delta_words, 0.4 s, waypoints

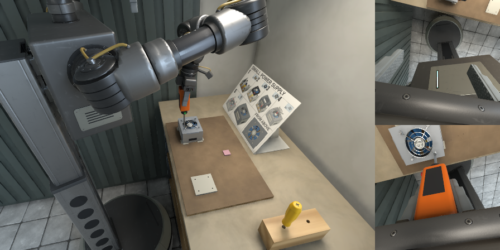R -15 462 760, -17 99 -4, 21 0 -98, 42. L -178 110 785, 0 100 0, 20 0 -98, 110. Base. Camera 703, 0 62 79, 100 -1 0

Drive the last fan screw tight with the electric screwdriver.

R down 8 tipaway 0 close 12 L right 1 away 1 tipaway 0 B500500500
